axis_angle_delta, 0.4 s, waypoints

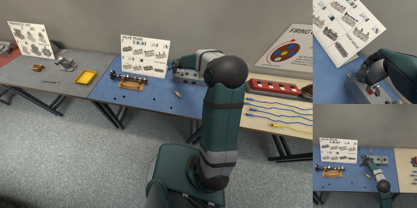R 700 232 126, 18 7 -98, 93 31 19, 25, tips 15 26 124, 22 67 125, 4 67 125. Base. Camera 7 191 680, 52 14 -84, 26 -97 0

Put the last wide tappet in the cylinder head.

position: 4.2 -2.7 -0.7; rotation: -0.29 0.92 -0.25 10.9; gripper: 1.0; thumb: 0.1 1.6 -0.4; index: -0.1 -0.9 -0.3; middle: 0.0 -0.6 -0.2
